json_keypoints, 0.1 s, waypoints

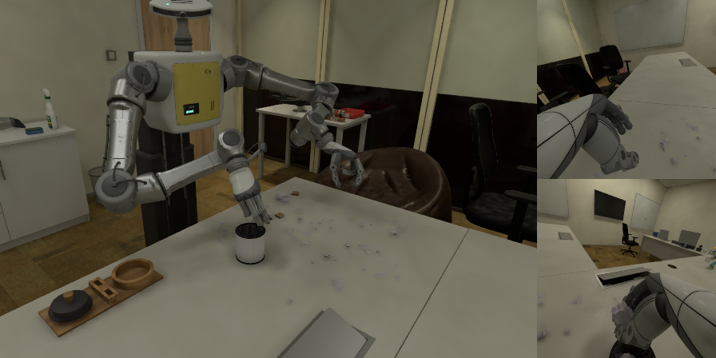R 609 -206 900, 36 20 -91, 64 -77 8, 24, tips 15 30 135, 26 70 136, 7 69 136, -11 44 68. L 693 129 922, 31 -31 -90, -81 -59 -8, 38, tips 14 -23 134, 26 -78 135, 7 -78 135, -11 -44 71. Base. Camera 1160 -887 1365, -57 73 -37, 78 62 2
{"right": {"points": [566.5, -229.9, 1009.8, 595.4, -188.7, 898.6, 623.3, -222.3, 902.1], "thumb": [15.1, 29.8, 134.6], "index": [25.8, 70.5, 135.6], "middle": [7.0, 69.2, 136.1], "ring": [-10.9, 43.6, 68.2]}, "left": {"points": [654.9, 166.3, 1030.3, 669.0, 112.2, 920.2, 716.1, 146.5, 924.8], "thumb": [14.1, -23.4, 134.3], "index": [25.6, -77.9, 135.1], "middle": [7.0, -78.2, 135.2], "ring": [-11.0, -43.8, 71.1]}, "base": [0.0, 0.0, 0.000]}

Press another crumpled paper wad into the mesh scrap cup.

{"right": {"points": [525.2, -227.5, 997.9, 559.1, -192.5, 887.2, 577.4, -215.3, 889.5], "thumb": [16.0, 33.1, 134.0], "index": [25.6, 69.9, 135.8], "middle": [6.9, 66.0, 135.1], "ring": [-11.0, 43.7, 68.1]}, "left": {"points": [655.1, 166.1, 1029.8, 668.5, 111.6, 919.8, 716.1, 145.8, 924.3], "thumb": [13.8, -23.5, 134.3], "index": [25.6, -77.4, 135.1], "middle": [7.1, -79.0, 135.1], "ring": [-11.0, -43.8, 71.2]}, "base": [-0.1, -0.2, 0.000]}
